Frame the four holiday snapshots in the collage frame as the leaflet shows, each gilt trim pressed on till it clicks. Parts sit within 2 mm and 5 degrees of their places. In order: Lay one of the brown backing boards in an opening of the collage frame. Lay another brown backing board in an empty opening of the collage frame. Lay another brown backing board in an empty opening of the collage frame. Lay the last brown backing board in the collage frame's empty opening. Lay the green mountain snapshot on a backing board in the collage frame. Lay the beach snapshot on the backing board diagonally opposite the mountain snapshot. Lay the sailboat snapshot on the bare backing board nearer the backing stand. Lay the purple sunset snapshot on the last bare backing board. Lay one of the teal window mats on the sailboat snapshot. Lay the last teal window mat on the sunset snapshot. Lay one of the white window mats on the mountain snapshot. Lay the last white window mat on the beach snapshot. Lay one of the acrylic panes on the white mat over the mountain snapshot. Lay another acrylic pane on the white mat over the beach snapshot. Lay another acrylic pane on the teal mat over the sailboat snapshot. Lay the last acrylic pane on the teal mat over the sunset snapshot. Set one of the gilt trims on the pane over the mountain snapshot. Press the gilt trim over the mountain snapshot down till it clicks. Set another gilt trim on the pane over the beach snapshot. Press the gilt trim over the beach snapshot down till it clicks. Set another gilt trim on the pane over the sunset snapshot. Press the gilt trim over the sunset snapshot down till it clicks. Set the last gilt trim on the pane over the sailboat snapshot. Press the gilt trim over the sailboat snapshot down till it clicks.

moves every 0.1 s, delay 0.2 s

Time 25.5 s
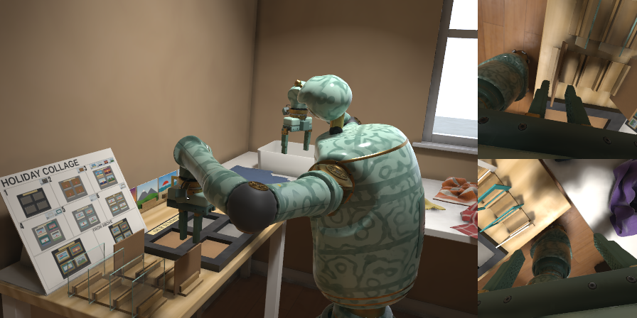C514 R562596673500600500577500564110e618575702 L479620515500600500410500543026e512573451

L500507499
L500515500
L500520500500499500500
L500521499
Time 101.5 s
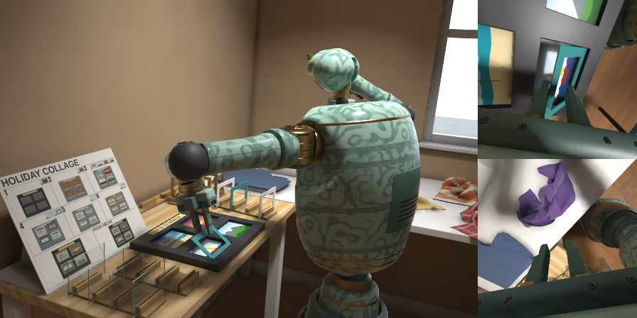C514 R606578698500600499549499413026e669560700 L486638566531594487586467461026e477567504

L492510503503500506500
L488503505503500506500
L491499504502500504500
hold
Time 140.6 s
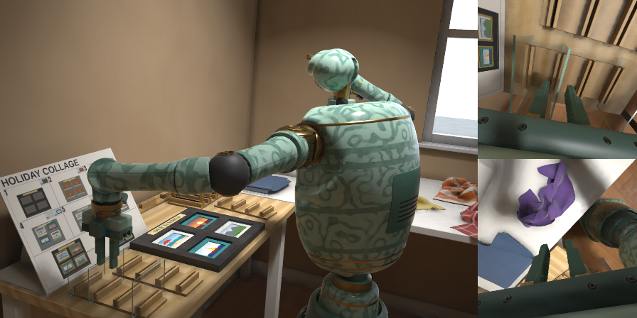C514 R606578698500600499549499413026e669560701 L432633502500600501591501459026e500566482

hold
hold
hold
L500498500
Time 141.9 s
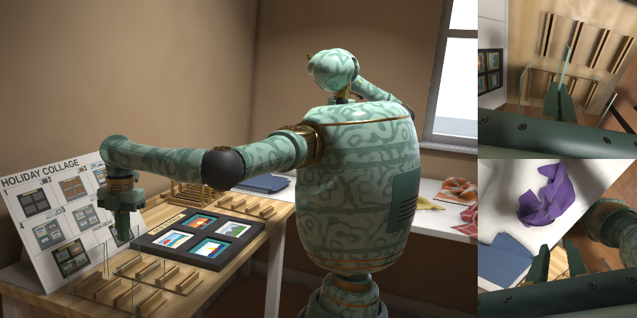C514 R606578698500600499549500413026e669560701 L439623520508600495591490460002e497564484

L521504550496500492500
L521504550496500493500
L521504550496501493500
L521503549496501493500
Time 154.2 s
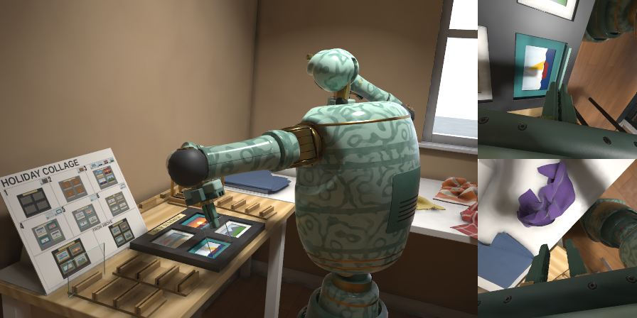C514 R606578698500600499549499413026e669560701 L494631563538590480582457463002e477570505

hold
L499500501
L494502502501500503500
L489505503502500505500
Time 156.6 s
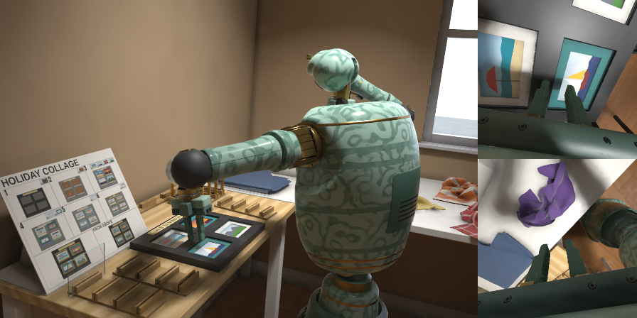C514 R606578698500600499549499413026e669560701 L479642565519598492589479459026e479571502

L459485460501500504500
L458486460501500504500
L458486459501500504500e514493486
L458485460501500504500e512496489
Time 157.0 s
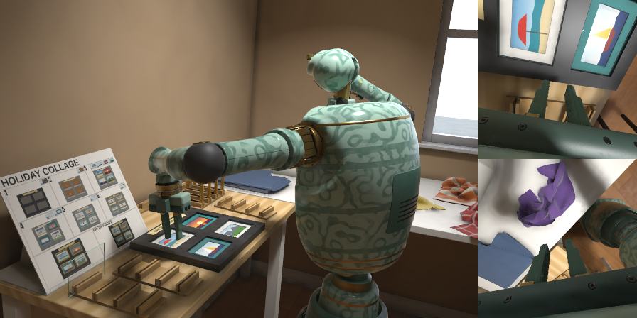C514 R606578698500600499549499413026e669560701 L463635550514599495590485460026e487564492

L459485460501500504500
L459486460500500504500
L459486460500500504500
L458486460501500504500
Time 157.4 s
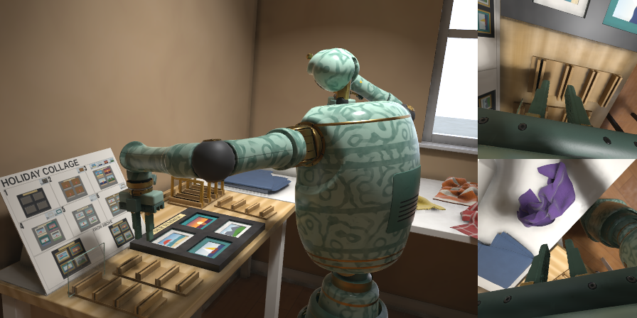C514 R606578698500600499549500413026e669560700 L445629534509600497591491459026e492561487

L458485460501500504500
L460486461500500504500
L466488467500500504500
L473491474500500503500
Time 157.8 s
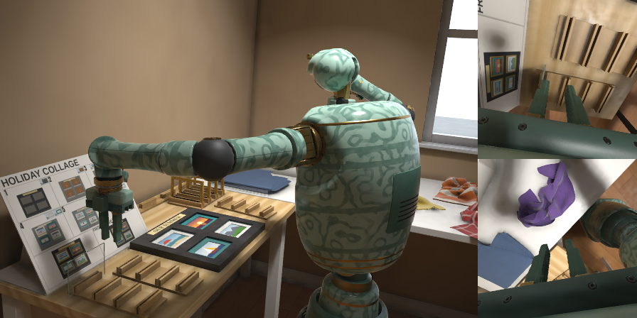C514 R606578698500600499549500413026e669560700 L428623517504600499591496459026e492561488

L484495485500500502500
hold
hold
hold
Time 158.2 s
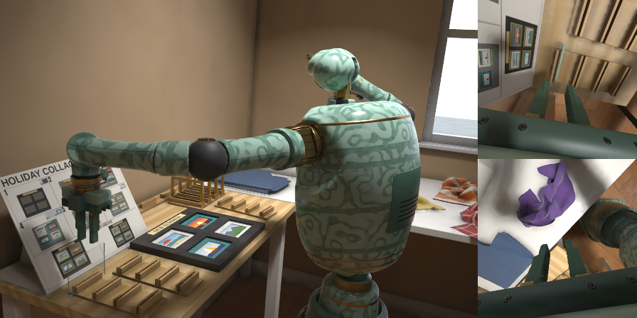C514 R606578698500600499549500413026e669560700 L418620508501600501591500459026e488562491

hold
hold
L499499500
L499499501
hold
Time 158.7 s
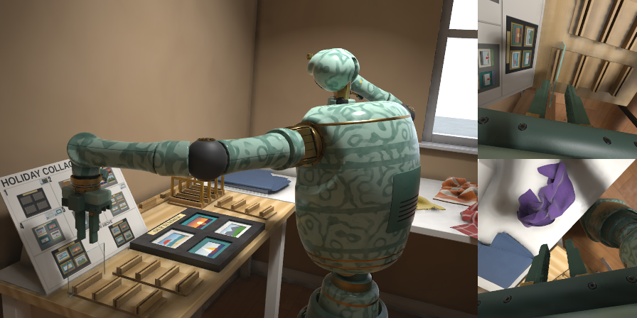C514 R606578698500600499549500413026e669560700 L418620508500600500591500459026e488562491

hold
hold
L500508499
L500517499
L500521499501500501500
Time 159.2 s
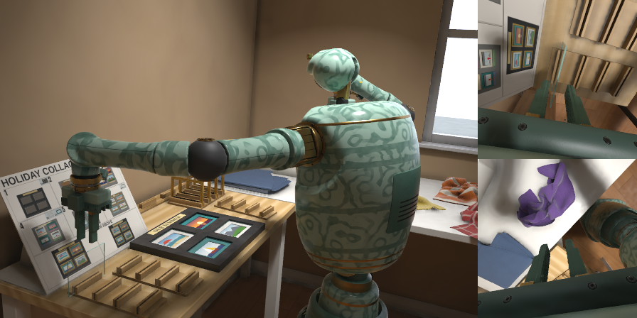C514 R606578698500600499549500413026e669560700 L418620509500600500591500459026e488562491

L501520498
L501519498
L500517499501500500500
L500510500
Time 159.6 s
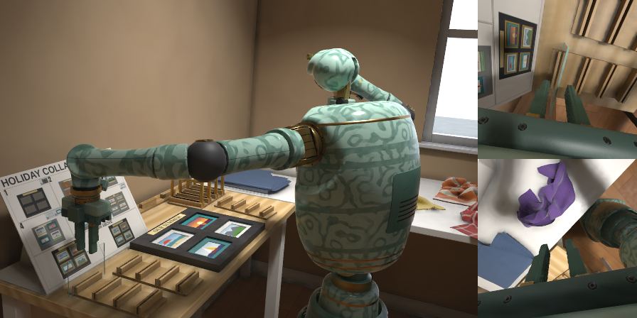C514 R606578698500600499549499413026e669560700 L418628508500600501591501459026e488563492

hold
hold
L500499500500500500474
L500500500
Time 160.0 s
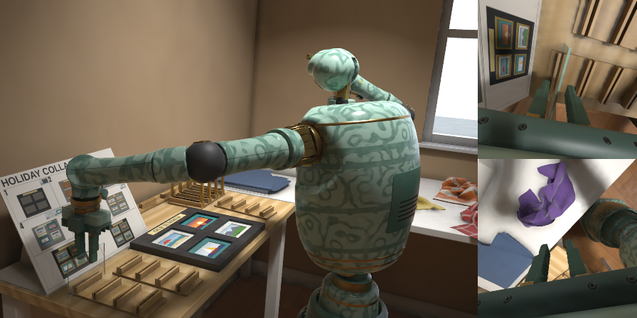C514 R606578698500600499549499413026e669560700 L418632508500600501591501459026e487563492

hold
hold
L500498500
L500485500
L502472502
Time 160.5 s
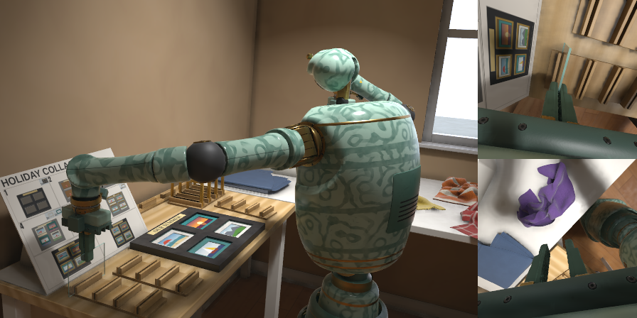C514 R606578698500600499549500413026e669560700 L418632508500600501591501459002e487563492

L510472514499500499500
L518481529498500497500
L523492542497500495500
L527499548497500494500
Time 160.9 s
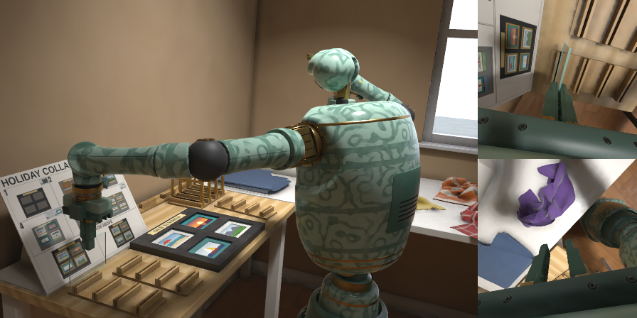C514 R606578698500600499549500413026e669560700 L419624510500600501591500459002e489562491

L529502550497500495500
L529503550497501495500
L529503551497501494500
L529504552497500494500
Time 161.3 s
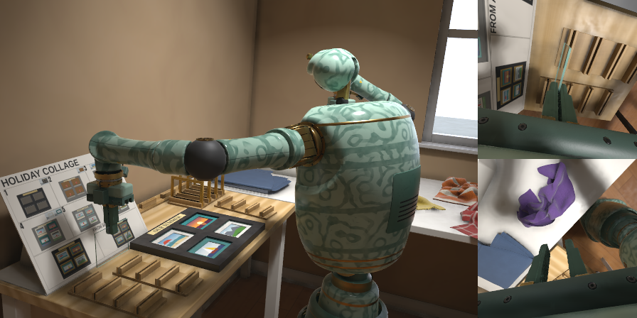C514 R606578698500600499549499413026e669560700 L430622529507600496591492459002e487562492

L530503551497500494500
L530503550497500495500e482510523
L529502550497500495500e480508529
L528502550497500495500
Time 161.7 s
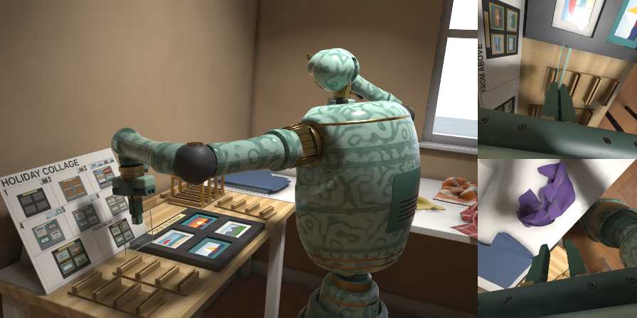C514 R606578698500600499549499413026e669560700 L442624550514599491590483459002e481567499

L529503550497500494500
L530502550498500494500
L530502550498501495500
L529502550497501495500
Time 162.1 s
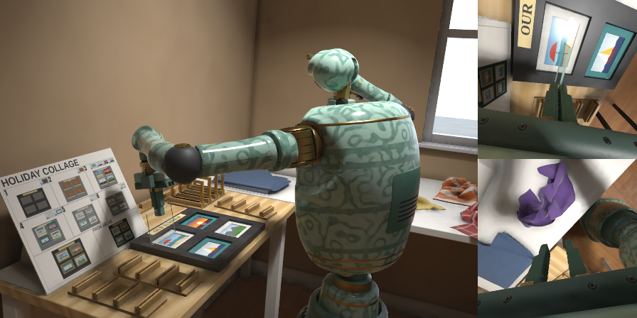C514 R606578698500600499549499413026e668560701 L454625570521597485588474461002e473571513

L529502549497500495500
L529502549497500495500
L529502549497500495500
L529502548497500495500
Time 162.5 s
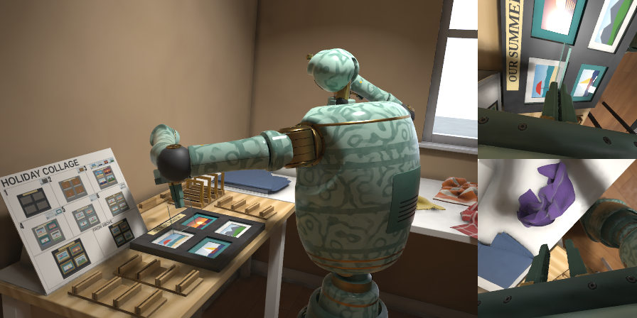C514 R606578698500600499549500413026e668560701 L466626591528594481586466461002e467575531

L525502541498500496500
L519501532499500497500
L510500518500500498500
hold
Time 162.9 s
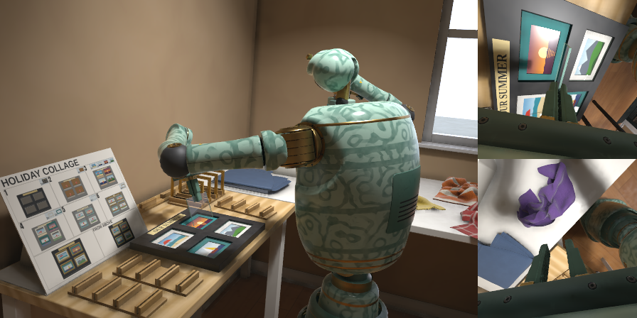C514 R606578698500600499549499413026e668560701 L478627610535591476583458463002e465579552

hold
hold
hold
hold
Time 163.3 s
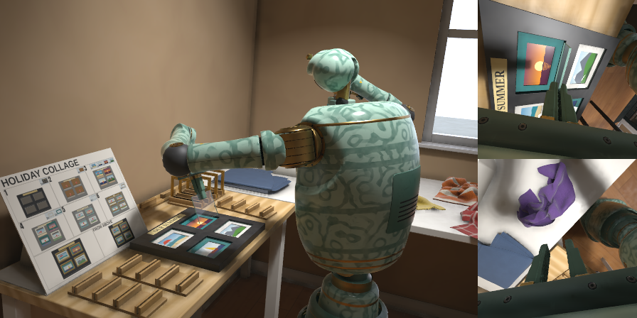C514 R606578698500600499549500413026e668560701 L481627615536590475582457463002e466580556

L501499499
hold
hold
hold
L500503499
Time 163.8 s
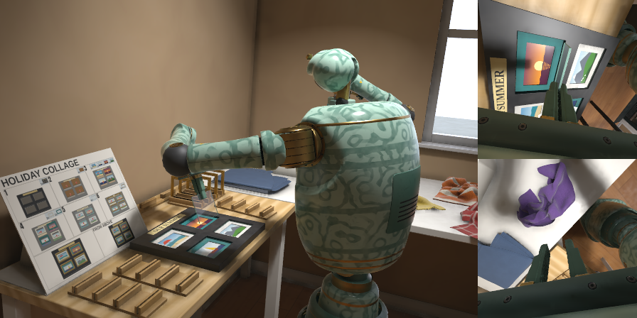C514 R606578698500600499549499413026e669560701 L481627615536590476582457463002e466580556

L500506499500501500500
L501507500499501500500
L502506501
L503505501
L503503500502499500500e502509497
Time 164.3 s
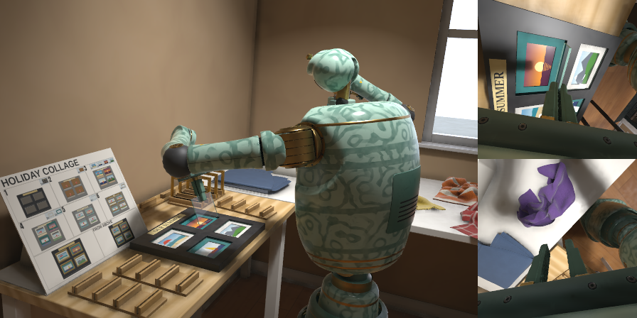C514 R606578698500600499549499413026e669560701 L481629615536590475582456463002e466580557

L503503497505498498500
L502504494507496497524
L501503495
L501500498502499499500
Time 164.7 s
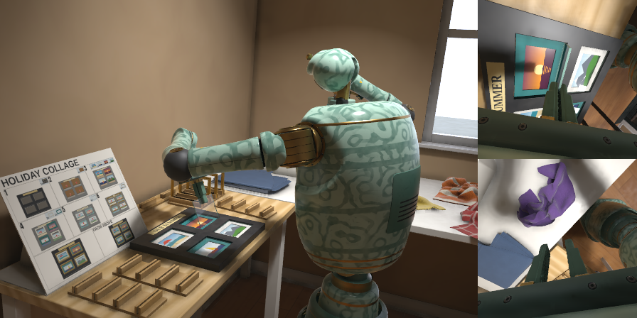C514 R606578698500600499549500413026e669560700 L482631615537590477582457463002e467584555

hold
hold
L500500499
L499501500
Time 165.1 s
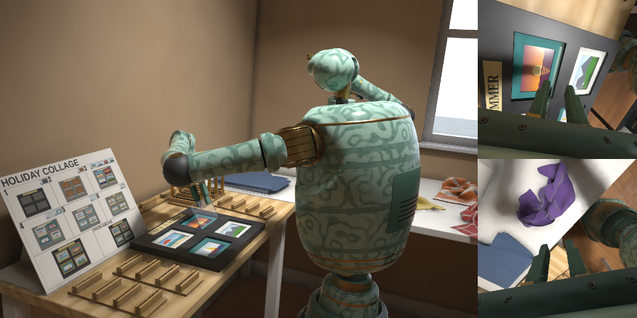C514 R606578698500600499549499413026e669560700 L482631614539590482582457463026e467586551

L495503502501500503500
L489505504502500505500
L485508505503500505500
L483511506503500505500
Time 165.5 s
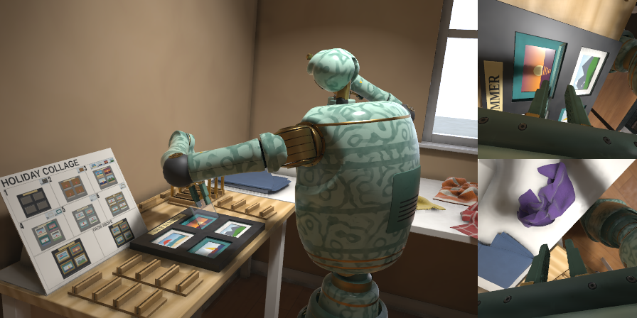C514 R606578698500600499549499413026e669560700 L481632614538591483583458462026e467586551

L486515506503500505500
L490517505502500506500
L494518503502500506500
L495518502503500506500
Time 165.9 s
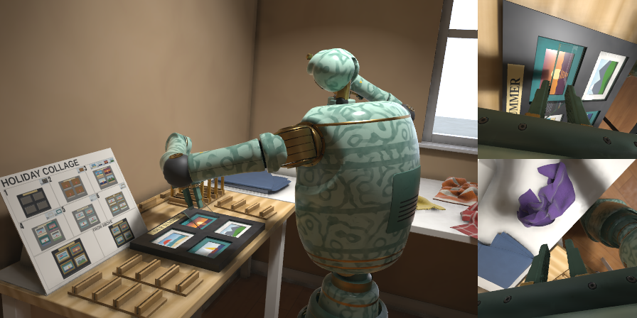C514 R606578698500600499549500413026e669560700 L475637616532594487585466461026e467586552

L492511503503500506500
L489503504503500506500
L492499503502500504500
L497499501
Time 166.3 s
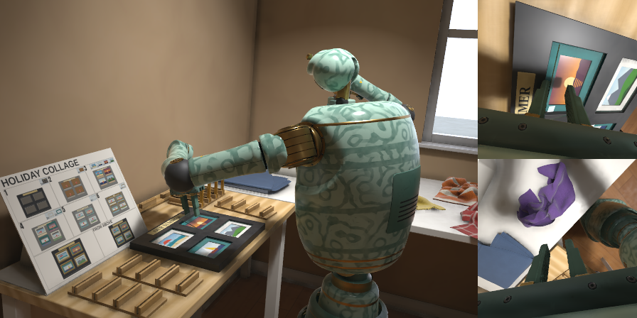C514 R606578698500600499549499413026e669560700 L472644618524597490588474460026e468589552

hold
hold
L499488510500490502509
L497475522500479503500
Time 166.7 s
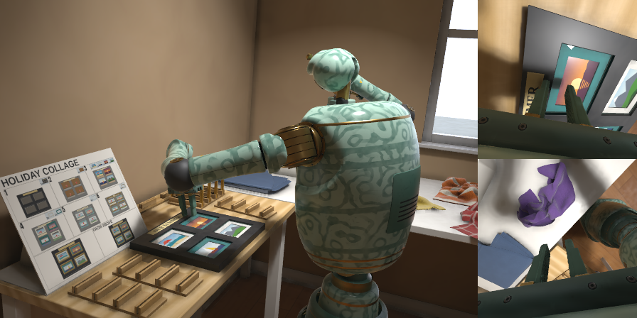C514 R606578698500600499549499413026e669560700 L470644619520598491589478460026e468589552

L495467534499469505500
L495465540499462506500
L494465543499459506500
L493465543499458506500e503478537
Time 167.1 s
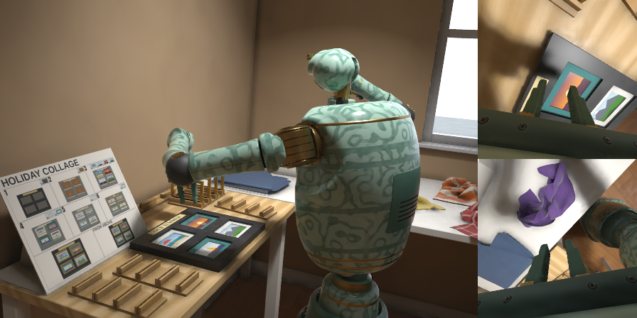C514 R606578698500600499549500413026e669560700 L468633629517598496598483492035e468587558

L492467543499459507500e505471538
L492471543499459507500e509472539
L493480542498458507500e515476542
L493489540498459506500e519478543
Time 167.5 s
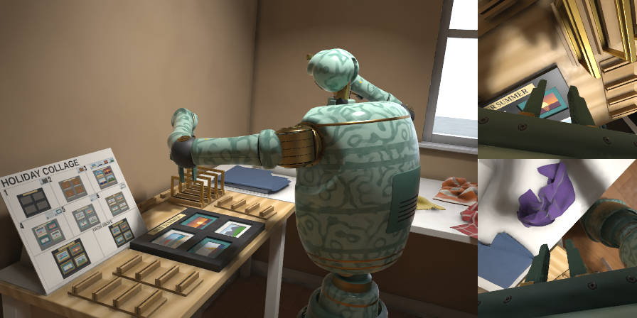C514 R606578698500600499549499413026e668560701 L465620647509600502587491549035e470578573

L494498534498465505500
L495505526498473504500
L498506514499485502500
L499502505
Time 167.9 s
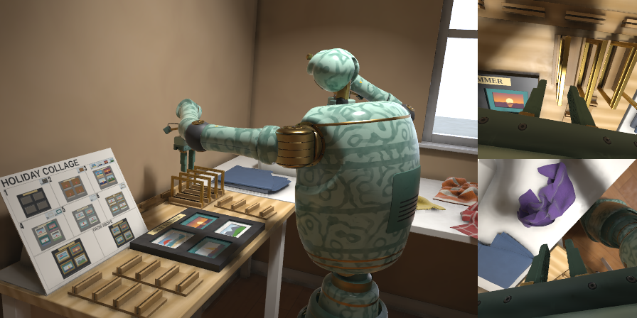C514 R606578698500600499549500413026e668560701 L463616663502600500549499587035e477569591

hold
hold
L500509497501500500500
L500517496502499499500
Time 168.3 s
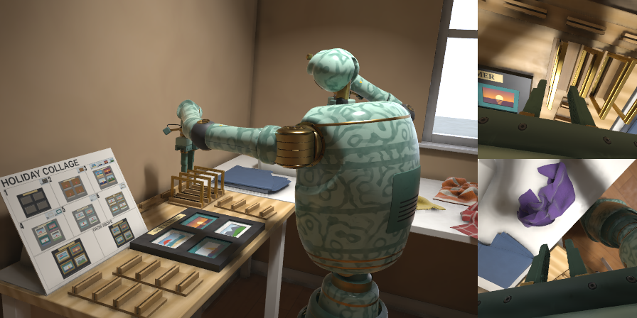C514 R606578698500600499549500413026e669560701 L462617665501600500541500591035e481569596

L501522496502500499500
L501521498502500500500
L501520499
L501516500500500500465
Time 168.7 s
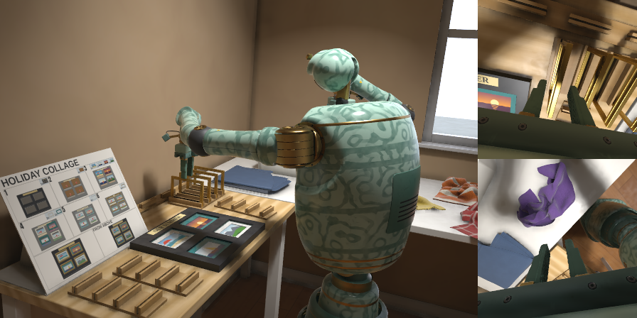C514 R606578698500600499549499413026e669560700 L462624664501600502541498591035e480573594

L500509500
hold
L500502499
L500500499
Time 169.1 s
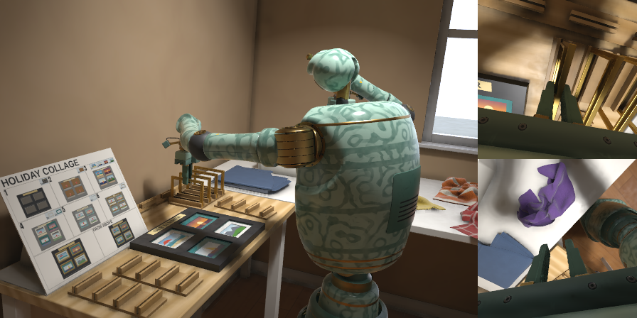C514 R606578698500600499549500413026e669560701 L462629664501600502540497591012e480577593

L500488499
L500476497501501500500
L503471487503508498500
L506477475505516495500
L510487464507523492500
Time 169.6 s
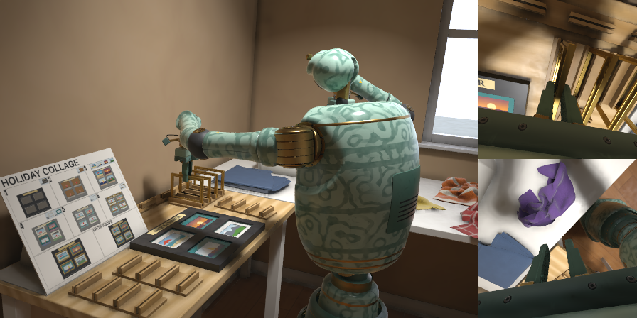C514 R606578698500600499549499413026e669560701 L462625664501600503541497591012e479575592

L513496458508528490500
L518501455508530489500
L522503456507530488500
L527505458505530487500
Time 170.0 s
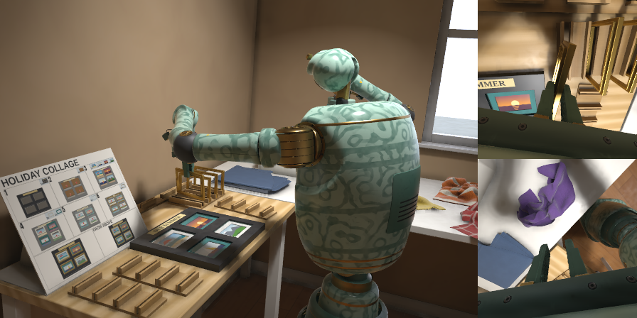C514 R606578698500600499549499413026e669560700 L466619651511599511565484574012e470576574

L531506459504530486500
L535507460502530486500
L537508461501530486500
L538509462501530486500
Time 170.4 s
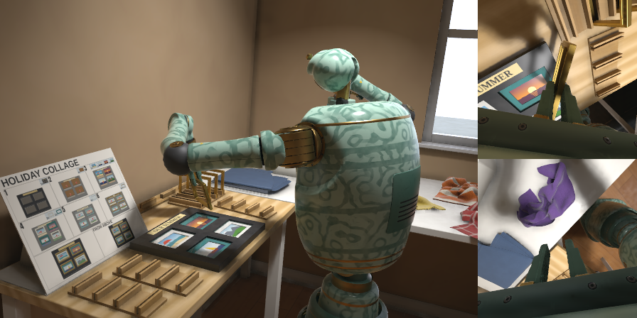C514 R606578698500600499549499413026e669560700 L476621633533594510586466539012e466580557

L539509462501530485500
L538509461500530485500
L536508462500529486500
L531507467501524488500
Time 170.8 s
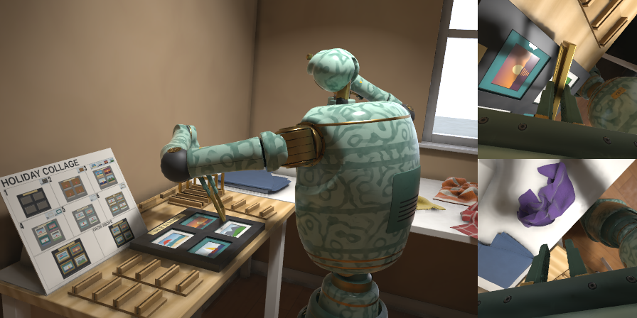C514 R606578698500600499549499413026e669560700 L491624617551586494586449500012e466582549

L524505475501519491500
L513503485500511495500
L505501495
hold
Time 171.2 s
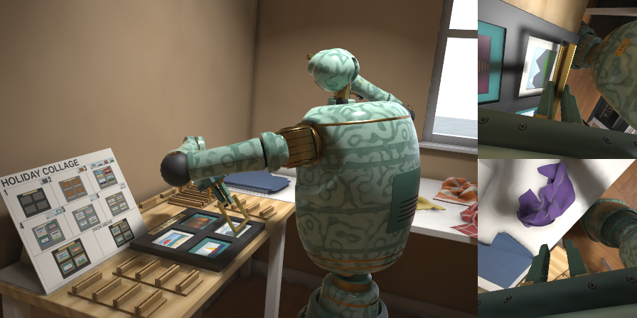C514 R606578698500600499549499413026e669560701 L504627604559577476572436471012e466583545

hold
L501501499500500499500
L501503499501500498500
L501505500
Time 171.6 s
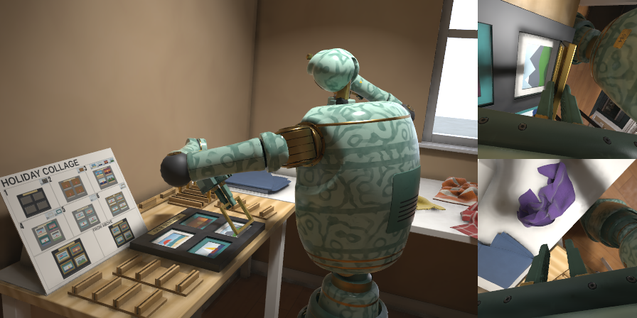C514 R606578698500600499549499413026e669560701 L505628603559576473570435469012e466583545

L500505500501500499523
hold
hold
hold
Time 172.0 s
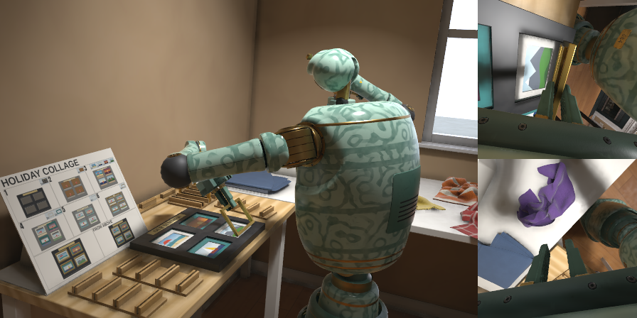C514 R606578698500600499549499413026e669560701 L505629603561575474568434468023e467584545

L500500500500500501500
L498501501501500504500
L495503502502500507500
L490509504503500509500
L487515505504500510500
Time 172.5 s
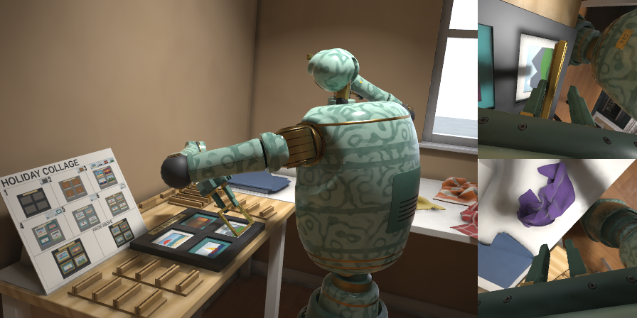C514 R606578698500600499549499413026e669560701 L505630603559576475569436468035e467584545

L490518504504500510500
L495518502504500509500
L499518501504500509500
L500516500505501509500
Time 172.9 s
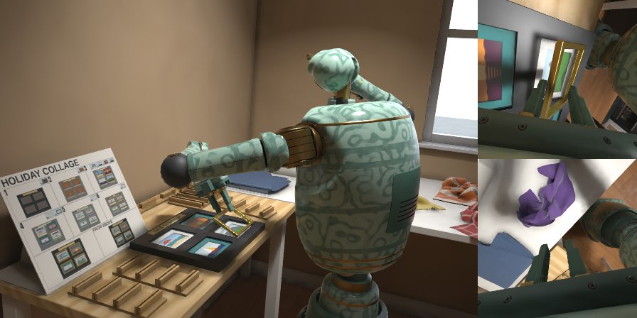C514 R606578698500600499549499413026e669560701 L501635605548585479577447465035e467584545

L497510501504500508500
L494501502503500507500
L498489501503500507500
L505481499504500509540
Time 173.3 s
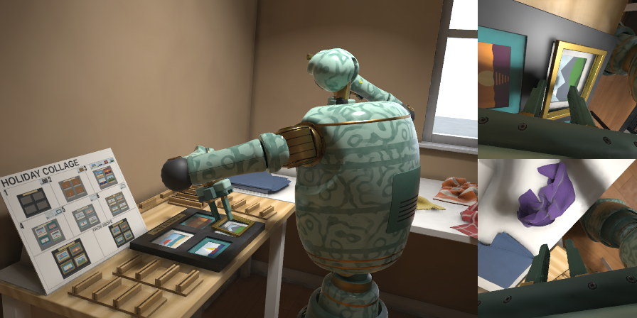C514 R606578698500600499549499413026e669560701 L500642605537591484583459462035e467586543

L511483498506500511540
L513489497506500512540
L514494497506500513535
L514495497506500513500
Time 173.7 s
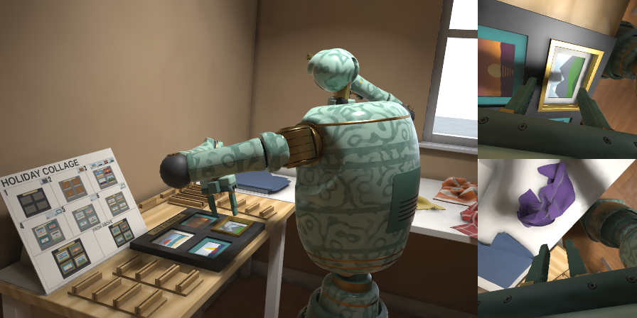C514 R606578698500600499549499413026e669560701 L501637605525596489588473460075e467583542

L513495497505500512500
L511495497504500510500
L506497498503500505500
hold
